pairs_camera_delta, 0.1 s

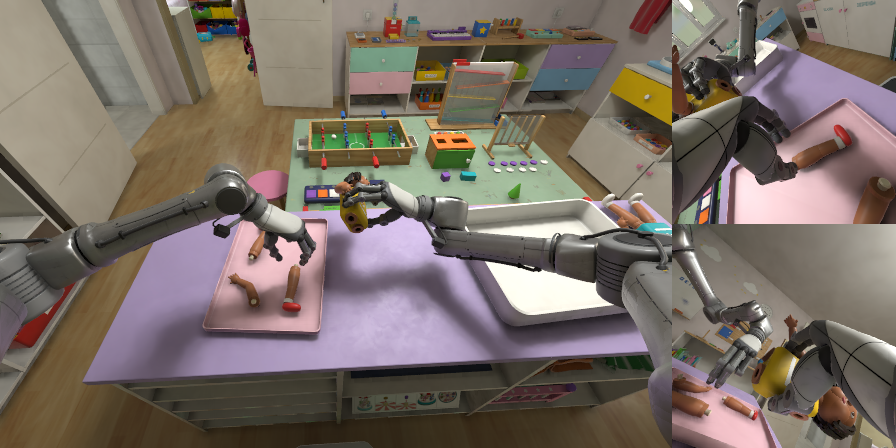R 47 -26 695, -89 29 35, -45 -66 -60, 66, tips 12 8 134, 25 90 136, 7 90 135, -11 47 61. L -111 82 696, 0 71 70, -100 -2 1, 41, tips 14 -22 134, 26 -80 135, 7 -79 136, -11 -44 71. Base. Head -3 46. Camera 1389, 0 -69 -72

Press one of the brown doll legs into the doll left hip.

R: position x=-1 y=+5 z=+7 rotation rx=-0.3 ry=-0.3 rz=+1.3 grip=-15 thumb thumb_x=+3 thumb_y=+38 thumb_z=-7 index index_x=+0 index_y=-18 index_z=-2 middle middle_x=-1 middle_y=-19 middle_z=-5 ring ring_x=+0 ring_y=-1 ring_z=+0 | L: position x=-2 y=+2 z=-1 rotation rx=+2.4 ry=+3.1 rz=+2.5 grip=-1 thumb thumb_x=+0 thumb_y=+0 thumb_z=+0 index index_x=+0 index_y=+1 index_z=+0 middle middle_x=+0 middle_y=+0 middle_z=+0 ring ring_x=+0 ring_y=+0 ring_z=-1 | base forward=+0 left=+0 turn_left=+0.0
